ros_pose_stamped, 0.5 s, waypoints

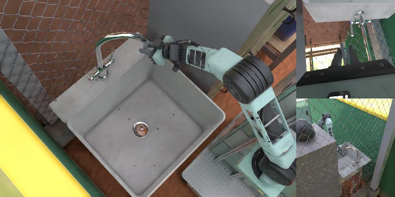R 222 -779 1088, 22 -77 -60, 96 28 0, 23. Camera 684 -379 2271, -26 -19 -95, -71 70 6
pose: {position: {x: 0.2218, y: -0.7788, z: 1.0882}, orientation: {x: 0.537, y: 0.715, z: -0.268, w: 0.357}}
gripper: {position: 0.0230}

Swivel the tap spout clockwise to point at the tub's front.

pose: {position: {x: 0.2848, y: -0.7286, z: 1.0882}, orientation: {x: 0.566, y: 0.693, z: -0.283, w: 0.346}}
gripper: {position: 0.0169}
